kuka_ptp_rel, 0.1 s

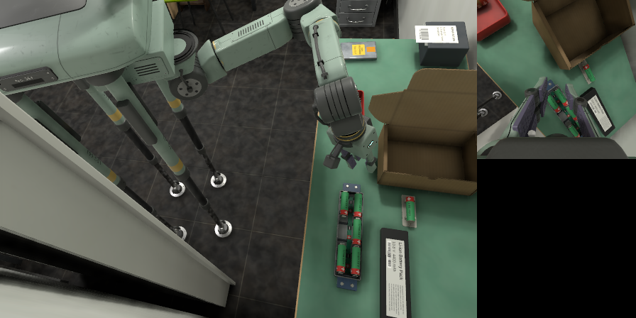R joints -9 103 74 105 -88 -100 -135, 630 -348 123, 32 -7 -94, 59 -77 26, 32. Torso joints 584. Base. Camera 405 -679 813, -8 50 -86, 98 -12 -17

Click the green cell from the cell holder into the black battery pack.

PTP_REL {A1 4.74, A2 0.50, A3 2.53, A4 -8.31, A5 -0.61, A6 -1.56, A7 -1.17}
